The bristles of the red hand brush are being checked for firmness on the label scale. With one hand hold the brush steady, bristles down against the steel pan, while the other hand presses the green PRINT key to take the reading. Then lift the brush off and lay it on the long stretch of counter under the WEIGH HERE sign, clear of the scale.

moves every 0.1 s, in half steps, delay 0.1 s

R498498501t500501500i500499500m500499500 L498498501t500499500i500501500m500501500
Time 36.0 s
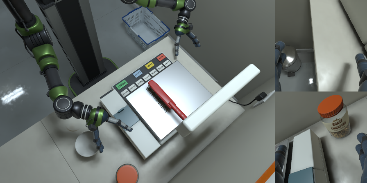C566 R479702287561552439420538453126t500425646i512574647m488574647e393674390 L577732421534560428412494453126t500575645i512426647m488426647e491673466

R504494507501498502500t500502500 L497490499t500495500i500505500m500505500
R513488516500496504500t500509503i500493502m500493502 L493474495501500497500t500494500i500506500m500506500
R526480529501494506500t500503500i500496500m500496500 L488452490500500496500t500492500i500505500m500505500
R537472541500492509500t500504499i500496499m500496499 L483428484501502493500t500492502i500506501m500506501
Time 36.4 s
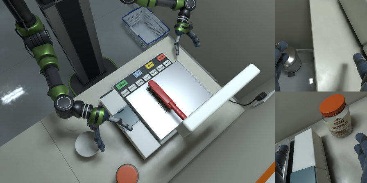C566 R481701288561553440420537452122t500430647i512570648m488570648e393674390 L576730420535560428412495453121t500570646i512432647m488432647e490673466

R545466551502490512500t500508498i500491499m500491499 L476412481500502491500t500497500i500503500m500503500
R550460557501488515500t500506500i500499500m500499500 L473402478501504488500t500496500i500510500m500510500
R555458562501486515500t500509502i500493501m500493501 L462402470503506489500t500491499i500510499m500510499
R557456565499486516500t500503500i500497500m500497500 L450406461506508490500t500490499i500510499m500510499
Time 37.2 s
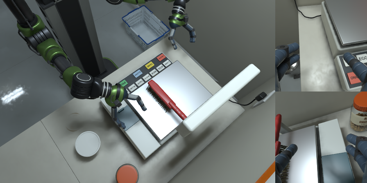C566 R498689307558563448422524442092t500446646i512555647m488555647e396674390 L563703409536562430409506459082t500551645i512452646m488452646e474674465

R558458572500490518500t500508500i500494500m500494500 L384486429516516505500t500488500i500511500m500511500
R558460573500492518500t500503500 L381492436514516506500t500495499i500505500m500505500
R559460575500494518500t500504500i500489500m500489500 L377496442514516506500t500489498i500511499m500511499
R559462578500496518500t500505500i500495500m500495500 L376498447513514507500t500494500i500506500m500506500
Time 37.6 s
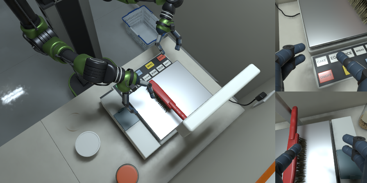C566 R509682321553569451423515437076t500454646i512547646m488547646e401673388 L541700395527570434406507468057t500537645i512463646m488463646e465673470

R558460576500498518500i500495500m500495500 L373496451513516507500t500489501i500512501m500512501
R554464573500498518500t500502500 L372494454511516508500t500498501i500501501m500501501
R549466569500500518500t500511498i500490499m500490499 L378492455509516509500t500491498i500507499m500507499
R546472562499502516500t500501500i500499500m500499500 L386492458506516511500t500496500i500504500m500504500
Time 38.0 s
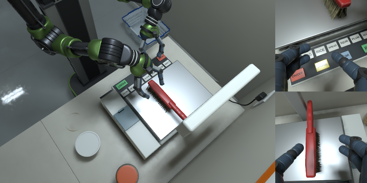C566 R518676332547574452423507437066t500458646i512541647m488541647e409671386 L522699387520576438403506475039t500528646i512472647m488472647e460672477

R537476550499502512500t500508499i500494500m500494500 L406490463503514510500t500489500i500512500m500512500
R527482540500502509500t500497501i500503501m500503501 L429492472500510509500t500490501i500511500m500511500
R516486526t500497500i500502500m500502500 L457494482t500489500i500512500m500512500
L477498491499504503500t500495499i500505499m500505499
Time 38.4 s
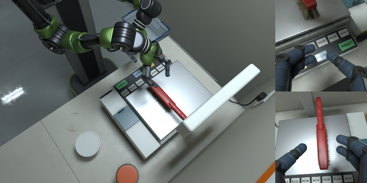C566 R526672342540577451422500438057t500463645i512537647m488537647e418669386 L504698380511579439401501484017t500517645i512483647m488483647e462671483

Rt500498500 Lt500487494i500511496m500511496
Lt500498499i500502499m500502499
L497498499t500493497i500506498m500506498
Lt500504503i500498502m500498502
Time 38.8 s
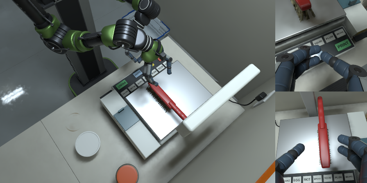C566 R526671343539578451422500438062t500460645i512539646m488539646e419669386 L502698379510579439401501485000t500508643i512491645m488491645e463671483

Lt500499500i500501500m500501500
Lt500506503i500496502m500496502
R496498502 L496498502t500498499i500503499m500503499
Lt500503501i500498501m500498501
Lt500497499i500502499m500502499
Lt500494497i500505498m500505498
Lt500493497
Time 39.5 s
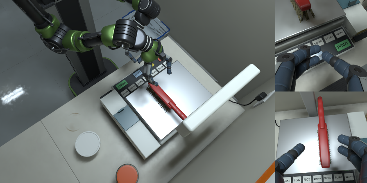C566 R526671343539578451422500438062t500460645i512539646m488539646e419669386 L502697379510579439401500485002t500510644i512490646m488490646e463671483

hold
R499502498t500505500i500495500m500495500 L495500498t500499500i500501500m500501500
R503516492 L486504491500504500500t500507504i500495503m500495503
R510536481501500502500t500505500i500495500m500495500 L478510484500506500500
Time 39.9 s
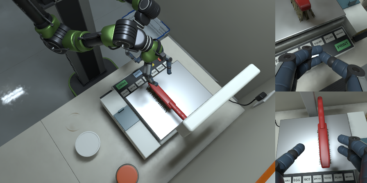C566 R526671343539578451422500438060t500461645i512538646m488538646e419669386 L502698379510579439401500485000t500505642i512494644m488494644e463671483

R521564467505500504500t500501500i500499500m500499500 L472514476498508501500
R527584457506500503500t500506499i500496500m500496500 L467516472498508501500
R530594453506500503500t500501500i500499500m500499500 L465516468498510501500
R525590458t500506499i500495499m500495499 L463518468500512500500
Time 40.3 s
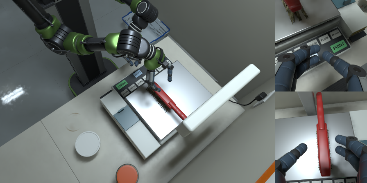C566 R529679339538579452422500438052t500465645i512534646m488534646e420668384 L499699376507578438401500488004t500511645i512490647m488490647e465671483

R519576467t500499500i500499500m500499500 L460520467497512499500
R515560477500498500500t500504500i500496500m500496500 L461522468497512499500
R509544486t500504501i500496501m500496501 L461522468497510499500
R506532490i500496500m500496500 L461522468500510500500
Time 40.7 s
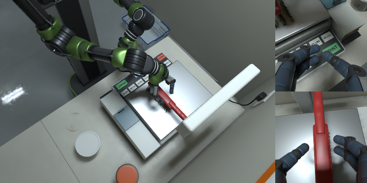C566 R534695332537581454422500438045t500469645i512531646m488531646e422667382 L492703369503578437400500496004t500511645i512490647m488490647e468672481

R503518496500500500500t500504500i500495500m500495500 L461524468500510500500
Rt500505500i500495500m500495500 L464528469498512501500
R498500501t500505500i500495500m500495500 L467532472498510501500
Rt500501500i500499500m500499500 L472536476498508501500
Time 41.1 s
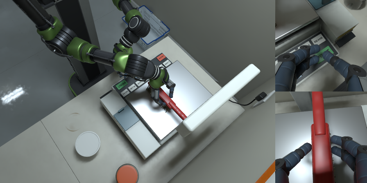C566 R535699330537581454422500437035t500474646i512526647m488526646e423667381 L486707364500578437400501501004t500511645i512490647m488490647e471673478

Rt500507498i500495499m500495499 L477536482500506500500
Rt500513495i500490497m500490497 L484534486500506500500
R498502501t500516494i500487496m500487496 L487532493
R498502501 L492528497
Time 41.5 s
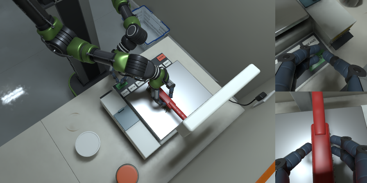C566 R535700330537581454422500437031t500476645i512525647m488524647e423667381 L481714359496577437400500506004t500511645i512490647m488490647e473673475

Rt500515495i500486496m500487496
L498506501
hold
hold
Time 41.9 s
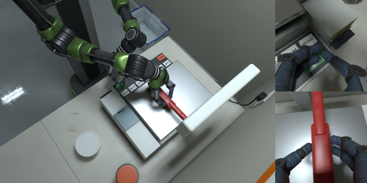C566 R535700330537581454422500437030t500477645i512524647m488524646e423667381 L481718359496577437400500507004t500511645i512490647m488490647e473673475

hold
L498508501
L498516501
L498522501
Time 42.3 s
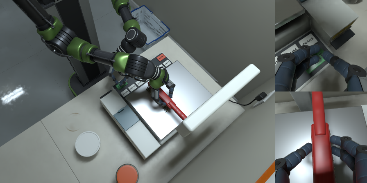C566 R535700330537581454422500437030t500477645i512524647m488524646e423667381 L481718359496577437400500507004t500511645i512490647m488490647e473673475

L498522501
L498520501
L498518501
hold
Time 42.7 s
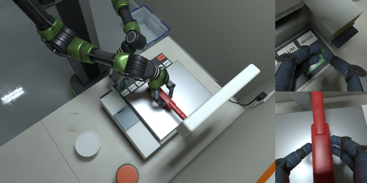C566 R535700330537581454422500437030t500477645i512524646m488524646e423667381 L481722359496577437400500507004t500511645i512490647m488490647e473673475

L496506502m500499500
L496496502
L496484502
L496468502m500499501
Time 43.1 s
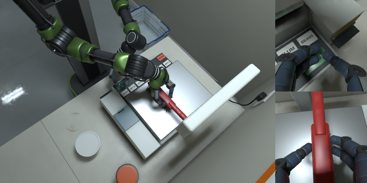C566 R535700330537581454422500437030t500477645i512524646m488524646e423667381 L481723359496577437400500507004t500511645i512490647m488490646e473673475

L498456501
L498454501
L498460501
L498474501m500501500
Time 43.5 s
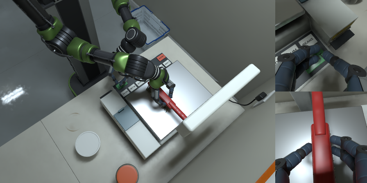C566 R535700330537581454422500437030t500477645i512524646m488524646e423667381 L481716359496577437400500507005t500511645i512490647m488489647e473673475

L498486501
hold
hold
hold
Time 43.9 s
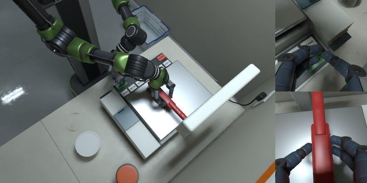C566 R535700330537581454422500437030t500477645i512524646m488524646e423667381 L481713359496577437400500507005t500511645i512490647m488489647e473673475

R494482501 L510488511500494500500t500504500i500496500m500496500
R487460498 L523476522500488500500
R468432490500502500500 L542460537500480500500t500512500i500489500m500489500
R446420483500504500500 L554450548500476500500t500503500i500497500m500497500
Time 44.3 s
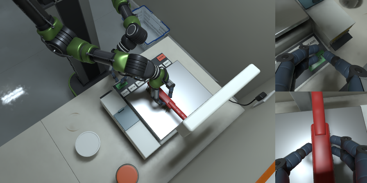C566 R534698330537581454422500437030t500477645i512524646m488524646e423667381 L482712360497578437400500504010t500514646i512487647m488487647e473673476

R416434474500508500500 L564448554500470500500t500509500i500491500m500491500
R394460465500512500500 L568450557500468500500t500503500i500496500m500496500
R379486459500514500500 L572456560502466499500t500511500i500489500m500489500
R376500456500514500500 L574462561502466499500t500503500i500497500m500497500
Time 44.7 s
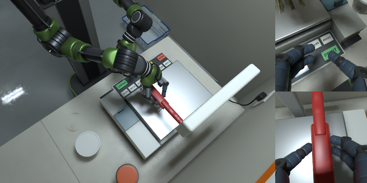C566 R522687326535581453420500440030t500477645i512524647m488524646e417669382 L493703369507578437401499488027t500523646i512479647m488479647e468672482

R376506456500514500500 L575468562502466499500t500509500i500490500m500491500
R377508458500514500500 L578474563502464499500t500503500i500497500m500497500
R377508458500514500500 L578476563502464499500t500510500i500489500m500489500
R377508458498514501500 L578478563502464499500t500503500i500497500m500497500
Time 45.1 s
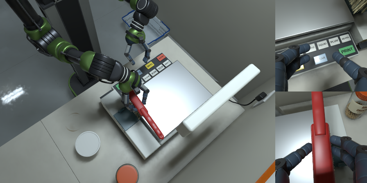C566 R501688318532581450415501447030t500477645i512524647m488524646e404672386 L507697380519578440405499469043t500531646i512471647m488471647e461670485

R377508458498514501500 L575478562502466499500t500509500i500490500m500490500
R377508458499514503500 L571480558502468499500t500503500i500497500m500497500
R378508460501514502500 L558484546502472499500t500510500i500490500m500489500
R377508458501514502500 L543488534502480499500t500516500i500484500m500484500
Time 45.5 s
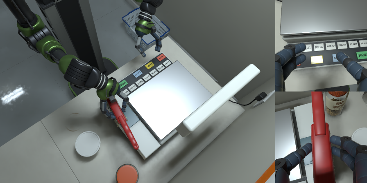C566 R480689310528581448411500454030t500477645i512524647m488524646e394674392 L520693390530579446413499450058t500538646i512463647m488463647e454669484

R378508460500514500500 L524494519502488499500t500523499i500477499m500477499
R378508460498514501500 Lt500523500i500478500m500476500
R378508460498514501500 Lt500519501i500478500m500481500
R377508458498514501500 L499498503i500486500m500489500
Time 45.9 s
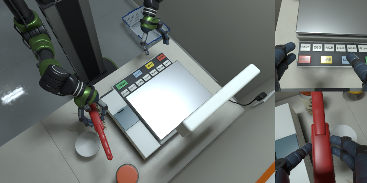C566 R461691304524581446408501460030t500477645i512524647m488524646e390674397 L526692395535579450418500443095t500557646i512445647m488444647e453669482

R378514460501514502500 Lt500508499i500493499m500493499
R379520459501514502500 Li500498499
R385532461501514502500
R388546462498512501500
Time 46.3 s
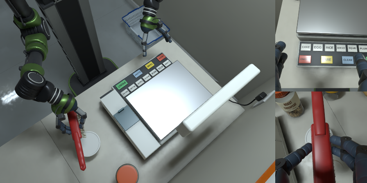C566 R440693296520581445405501467030t500477645i512524647m488524646e389674400 L526692395535579450418500442126t500573646i512427647m488428647e453669482

R397562466498512501500
R406576470500512500500
R420590476501510502500
R435596480501508502500
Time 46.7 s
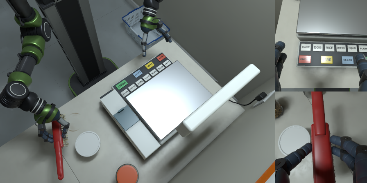C566 R419704288515581443403501475030t500477645i512524647m488524646e390674401 L526692395536579450418500442126t500575645i512426646m488427647e453669482

R452594486499506503500
R468582490
R478562498t500514496m500486496
R487544500500502500500
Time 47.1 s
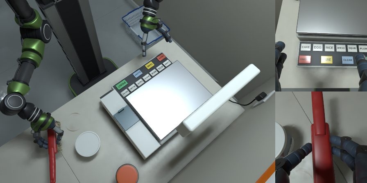C566 R410720285513581443402500479030t500477645i512524647m488524646e390674399 L526692395536579450418500442126t500575645i512426646m488427647e453669482

R492524502
hold
hold
hold
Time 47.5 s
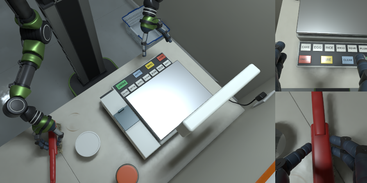C566 R408726284512581442402500480030t500476645i512524646m488524646e390674398 L526692395536579450418500442126t500575645i512426646m488427647e453669482

hold
hold
R500496504 L502500504
R502496504
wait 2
R499496503
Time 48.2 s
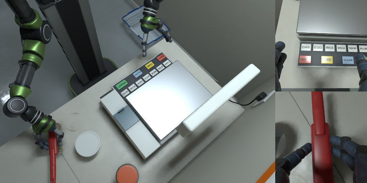C566 R408726284512581442402500480030t500476645i512524646m488524646e390674399 L526692395536579450418500442126t500575645i512426646m488427647e453669482

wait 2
R499504503
R499510503
R501516502
R501514502
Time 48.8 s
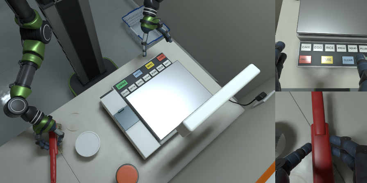C566 R408727284512581442402500480030t500476645i512524646m488524646e390674399 L526692395536579450418500442126t500575645i512426646m488427647e453669482

R502510504
R500504504
R500502504
R499500503t500511497i500489497m500490497
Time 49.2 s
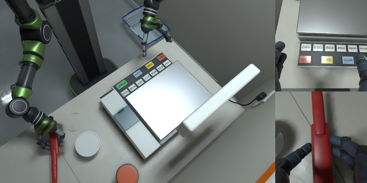C566 R409730284512581442402500480030t500476645i512524646m488524646e390674398 L526692395536579450418500442126t500575645i512426646m488427647e453669482

Rt500504499i500496499m500497499
Rt500499500i500501500m500501500
Rt500498500i500502500m500502500
Rt500497500i500503500m500503500
Rt500496500i500504500m500504500
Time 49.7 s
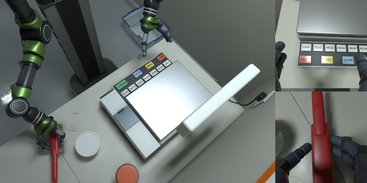C566 R409730284512581442402500480035t500474645i512526647m488526647e390674398 L526692395536579450418500442126t500575645i512426646m488427647e453669482

Rt500491500i500508500m500508500
Rt500493500
Rt500495500
hold
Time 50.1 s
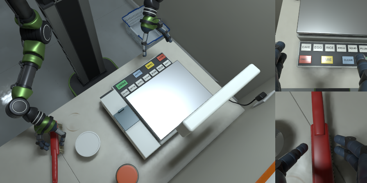C566 R409730284512581442402500480048t500466645i512532647m488532647e390674398 L526692395536579450418500442126t500575645i512426646m488427647e453669482

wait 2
R499496503
R499486503
R499472507t500496500i500504500m500504500
R497452511t500487500i500513500m500513500
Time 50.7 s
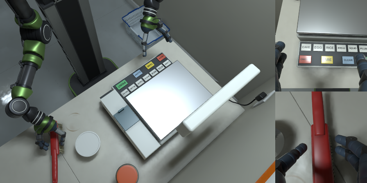C566 R409729285512581442402500480052t500465645i512534647m488534647e390674399 L526692395536579450418500442126t500575645i512426646m488427647e453669482

R497432515498500501500t500481500i500520500m500520500
R495410521496502500500i500516500
R495396525t500499500i500502500m500502500
R495394530495504498500t500496500i500504500m500504500
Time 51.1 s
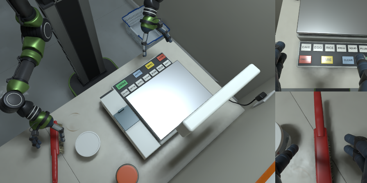C566 R408717287512580441402500480088t500447646i512552647m488552647e391674402 L526692395536579450418500442126t500575645i512426646m488427647e453669482

R496400527495504498500t500488500i500512500m500512500
R495416525495504498500t500479500i500521500m500517501
R495430521496504500500t500483500i500518499m500515500
R497448515496502500500i500511499m500511499
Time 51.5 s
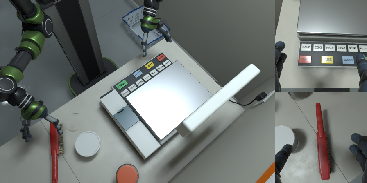C566 R407700292511578439402500482117t500432646i512567647m488565648e391673406 L526692395536579450418500442126t500575645i512426646m488427647e453669482

R498462513497502499500t500495499m500507499
L499500503
Rt500498500
hold
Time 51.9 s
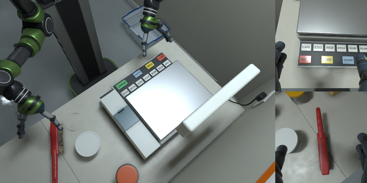C566 R407694293510577438401500484126t500425645i512574646m488574646e391673408 L526692395536579450418500442126t500575645i512426646m488427647e453669482

R500498500
hold
hold
hold
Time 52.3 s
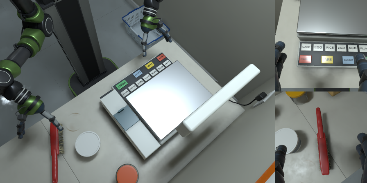C566 R407694293510577438401500484126t500424646i512574646m488574646e391673408 L526692395536579450418500442126t500575645i512426646m488427647e453669482

R499498503
hold
hold
hold
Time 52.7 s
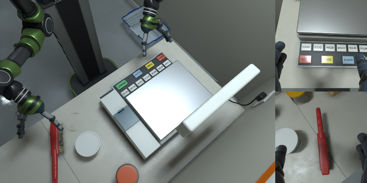C566 R407694293510577438401500484126t500424646i512574646m488574646e391673408 L526692395536579450418500442126t500575645i512426646m488427647e453669482

done
